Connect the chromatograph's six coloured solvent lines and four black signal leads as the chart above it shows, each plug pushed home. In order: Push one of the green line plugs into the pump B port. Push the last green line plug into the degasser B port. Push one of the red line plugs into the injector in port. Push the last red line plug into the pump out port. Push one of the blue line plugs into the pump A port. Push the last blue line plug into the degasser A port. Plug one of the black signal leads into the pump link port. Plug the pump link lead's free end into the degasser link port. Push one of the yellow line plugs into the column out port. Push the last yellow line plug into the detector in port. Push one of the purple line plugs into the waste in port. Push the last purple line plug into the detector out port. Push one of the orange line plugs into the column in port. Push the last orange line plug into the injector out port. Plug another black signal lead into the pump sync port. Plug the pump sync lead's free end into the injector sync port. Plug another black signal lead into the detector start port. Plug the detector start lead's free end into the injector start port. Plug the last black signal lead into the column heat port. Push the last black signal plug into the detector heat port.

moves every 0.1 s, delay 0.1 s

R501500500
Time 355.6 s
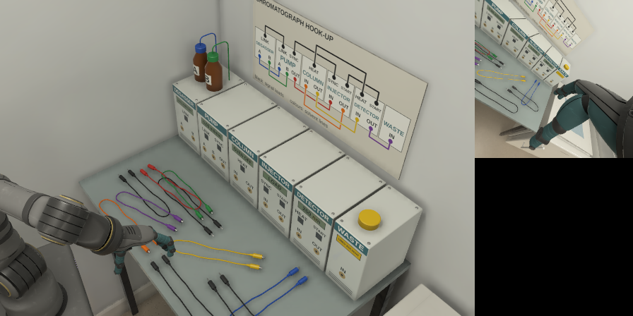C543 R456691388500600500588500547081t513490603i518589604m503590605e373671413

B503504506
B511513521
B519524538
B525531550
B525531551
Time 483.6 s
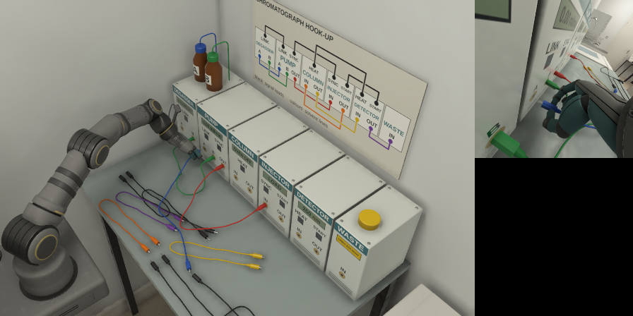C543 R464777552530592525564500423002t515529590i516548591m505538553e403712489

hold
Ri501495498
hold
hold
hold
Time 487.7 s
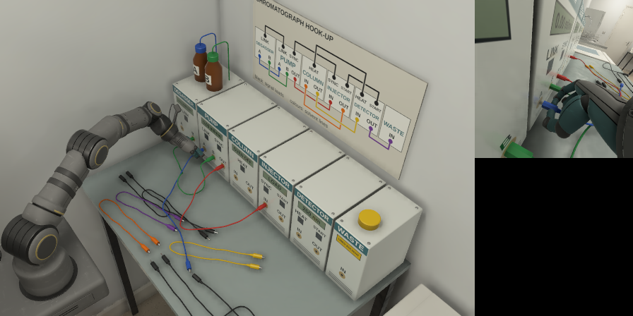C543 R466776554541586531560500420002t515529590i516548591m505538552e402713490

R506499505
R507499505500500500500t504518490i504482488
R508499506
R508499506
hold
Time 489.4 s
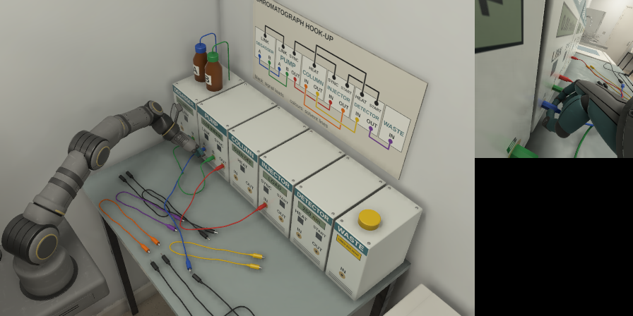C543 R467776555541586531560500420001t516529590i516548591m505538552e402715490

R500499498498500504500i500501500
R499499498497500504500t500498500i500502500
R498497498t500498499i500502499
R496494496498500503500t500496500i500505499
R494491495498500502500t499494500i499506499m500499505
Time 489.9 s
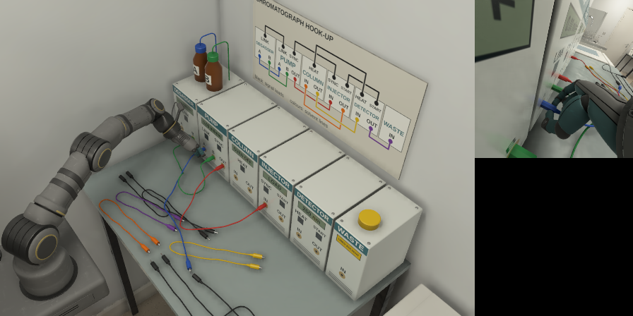C543 R467776554537589528560500420006t516526590i515551592m505538552e403715490

R495492495t499497500i499505500
Rt499499500m500500505
Rm500500505
Rm500500505
hold
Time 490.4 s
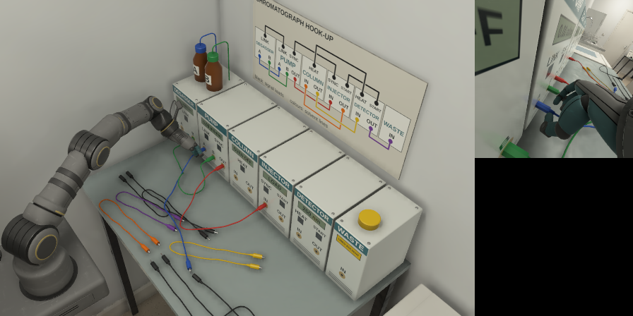C543 R465774553535590527560500420012t515522590i514556591m505537559e403713490

hold
R498498498500500501500t499501500i500499500m500500501
R496498496499499501500t500505499i501495499m500500499
R493497493497494500500t500502500i500498500m500500501
R490496489493488499500t501506498i501495498m500500499e491474491
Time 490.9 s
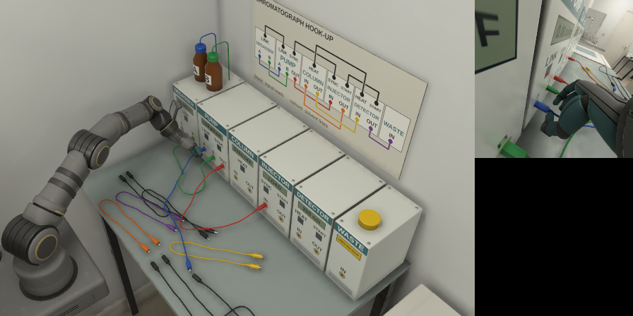C543 R464773552535590526561499421008t515525590i515553591m505537561e402711489

R487495484488480499500t500498501i500502501m500500501
R485494479484473498500
R484494475482469499500
R485494472481466499500
R487495471481466499500
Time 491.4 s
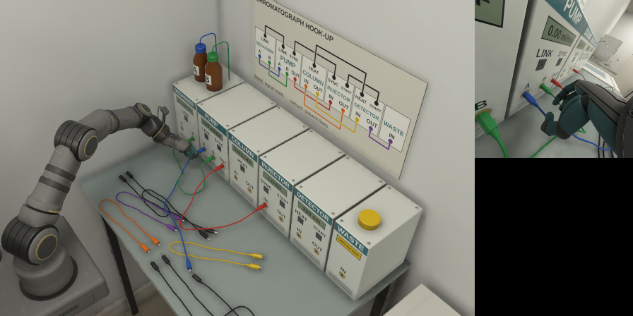C543 R459772545529594519584485447010t515524591i515555592m505537562e398697482

R489495470482465499500
R491496470483465499500
R493496469483464500500
R494497468484464500500
R495498468484464500500
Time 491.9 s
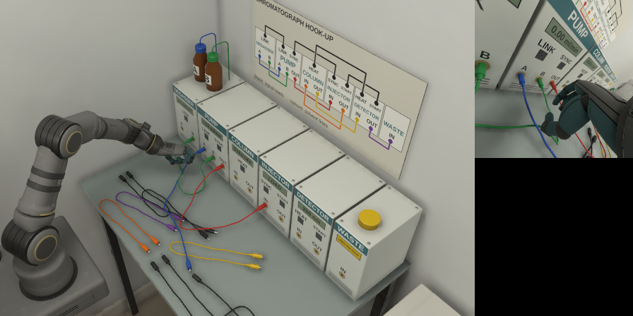C543 R455770533524596510597476496010t515523591i515555592m505537562e394684469

R497499468484465500500
R498499468484465500500
R499499468485464500500
R500499468485464500500
R501500468485464500500
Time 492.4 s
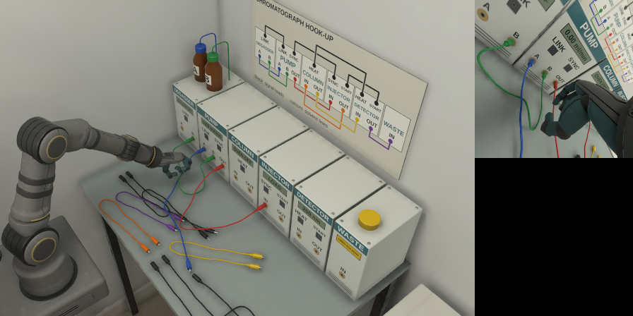C543 R455770521523597501587479545010t515523591i515555592m505537562e391677457

R501501468484464500500
R502501468484464500500
R503501468484465500500
R504501468484465500500
R504501468484465500500
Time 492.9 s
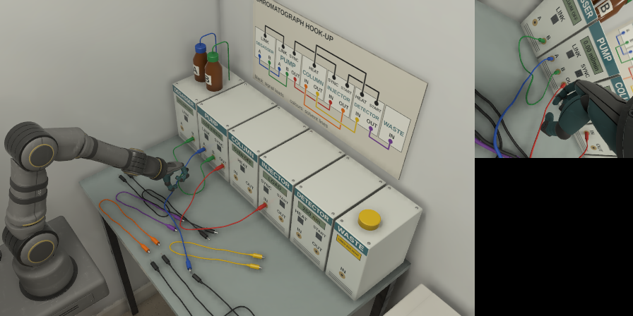C543 R456770509526596492555492583010t515523591i515555592m505537562e389674449

R504502468484464501500
R505502468484464501500
R505502468484464502500
R505502468484465502500
R504503468483465503500
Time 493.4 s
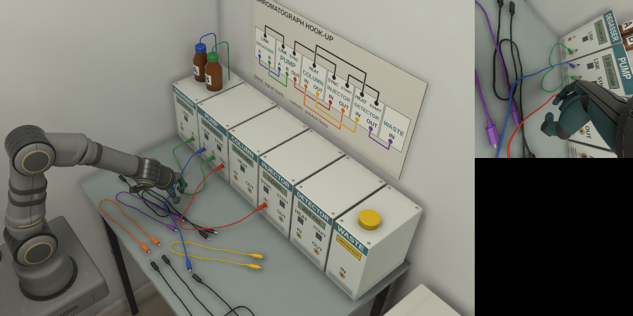C543 R457770497531594485511512599010t515523591i515555592m505537562e390674446

R504503468483465504500
R505503468483465504500
R505503468484465505500
R505503468484465506500e516507509
R505504469484465508500
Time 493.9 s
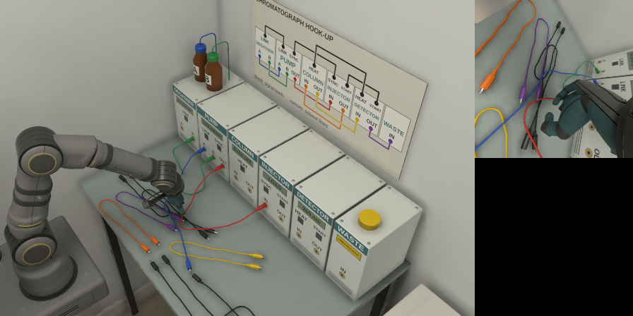C543 R459771485535592481465532588010t515523591i515555592m505537562e395676447

R504504469484465509500
R504505469484465510500
R504506469484466511500
R504508469483467513500
R505510470483468515500
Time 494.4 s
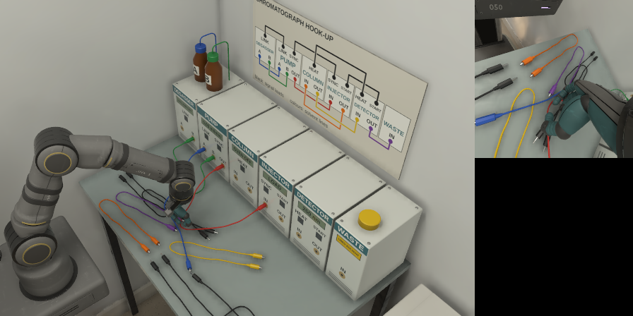C543 R461773473533592477426540554010t515523591i515555592m505537562e403680451

R505512471483469516500
R504515473484471518500
R504518475484472519500
R503519479484472520500
R503518483484472520500
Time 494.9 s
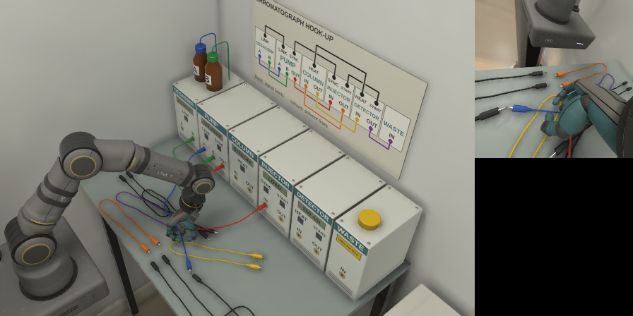C543 R462779463523592468405528512010t515523591i515555592m505537562e414689457

R502515488484472521500
R501513492484473520500
R501510496487477516500
R500507498490483511500
R500504499494490506500
